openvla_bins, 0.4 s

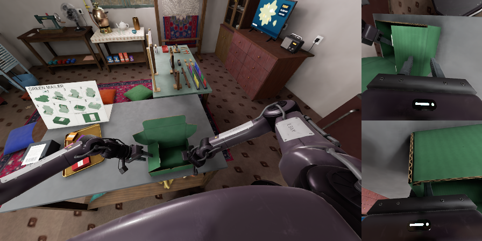R 50 193 761, -12 10 99, -98 15 -13, 9. L -187 206 671, 57 40 72, -79 50 35, 44. Base. Head -15 52. Camera 1521, 1 -62 -78

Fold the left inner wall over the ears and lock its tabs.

128 128 128 128 128 128 18 140 128 136 126 86 157 103 128 128 128 128 128
